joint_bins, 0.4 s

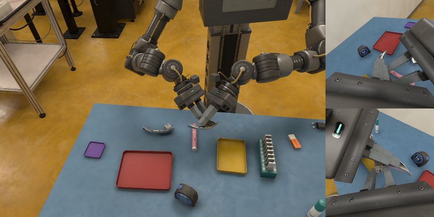R joints 18 35 -7 121 -70 -33 -125, 537 -227 125, 64 50 -58, 72 -66 22, 22. L joints 58 -5 -73 81 -28 -43 -141, 569 -241 149, 51 -68 -53, -85 -30 -44, 0. Torso joints 750. Camera 1117 -345 802, -69 -3 -72, 3 100 -8

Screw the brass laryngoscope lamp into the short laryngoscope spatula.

128 128 128 128 128 128 128 1 128 128 128 135 126 122 132 0 128
